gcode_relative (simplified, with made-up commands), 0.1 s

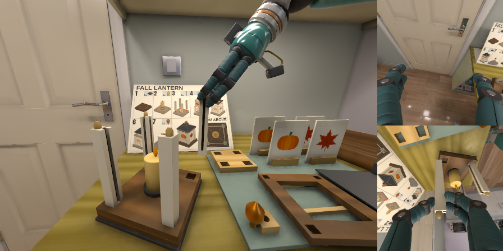R 478 -41 210, 7 62 -78, -100 10 -1, 15, tips 0 -16 145, 12 16 147, -12 16 146. L 318 472 316, 75 15 -64, 21 -98 1, 126, tips 0 75 145, 12 -74 147, -12 -74 147. Base. Head 0 14. Camera 200 0 215, 97 0 -24, 0 -100 0

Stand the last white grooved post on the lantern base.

T1 G91 G1 X-5.3 Y8.6 Z-9.3 A0.1 B0.2 C-2.4 S0.4
